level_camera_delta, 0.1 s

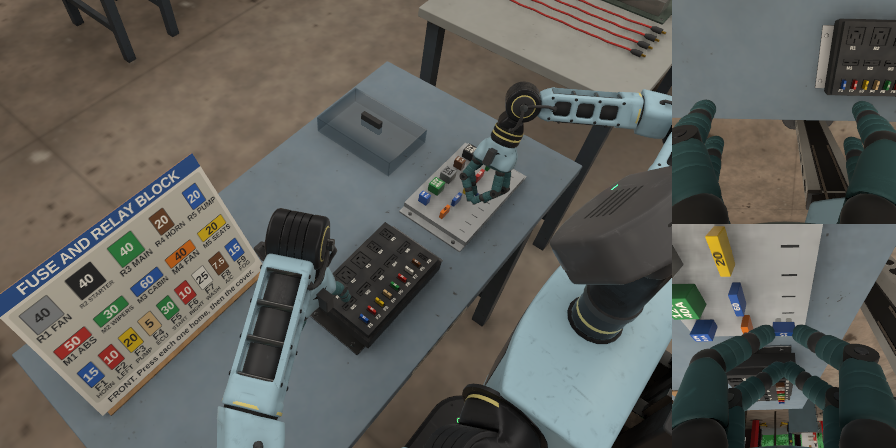R 290 931 727, -28 89 -35, 75 -2 -66, 13, tips 19 -15 130, 19 15 130, -19 5 129, -19 -6 128. L -55 772 367, 0 100 0, 66 0 75, 112, tips 19 66 131, 19 -66 131, -19 -66 131, -19 66 131. Base. Camera 1026, -1 82 58, 100 2 0

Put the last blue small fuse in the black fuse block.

R450500450499500500487t500514495i500478490m500483490r500517491 L500500500500500500500 B500500500
